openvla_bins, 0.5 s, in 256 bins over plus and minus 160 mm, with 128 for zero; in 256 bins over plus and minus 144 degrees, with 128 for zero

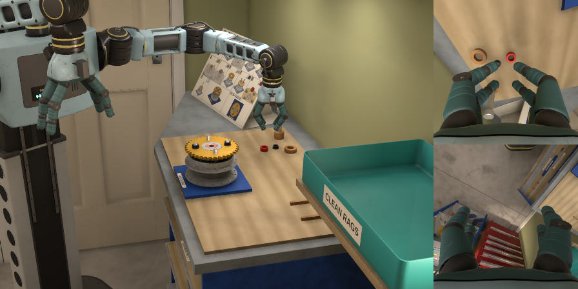R -277 -55 1124, 0 91 41, 72 -28 63, 112, tips 19 -66 131, 19 66 131, -19 66 131, -19 -66 131. L 167 -65 1800, 0 88 47, -100 -3 4, 24, tips 18 20 131, 19 -20 131, -19 -20 131, -19 20 131. Base. Camera 785, 0 -91 -41

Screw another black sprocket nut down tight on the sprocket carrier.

128 128 128 128 128 128 255 128 128 128 128 128 128 128 128 128 128 128 128 138 153 154 128 126 127 53 128 128 128 128 128 128 128 128 128 128 128 128 128 128 128
